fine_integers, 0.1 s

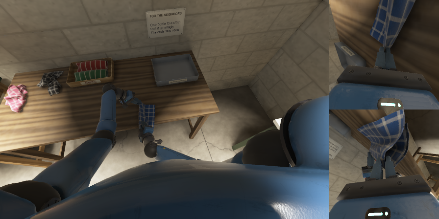R 425 63 70, 85 17 -50, -51 51 -70, 13. L 601 73 63, 0 -62 -79, 0 79 -62, 4. Base. Camera 94 -12 836, 47 -9 -88, -19 -98 0
42550,6305,6977,-11357,17903,-4418,1288,60090,7326,6266,-77,-29694,10253,450,0,0,0

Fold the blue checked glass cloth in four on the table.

42592,6903,5755,-12892,17085,-5197,818,60101,7887,5192,62,-29424,11043,440,-12,1,0
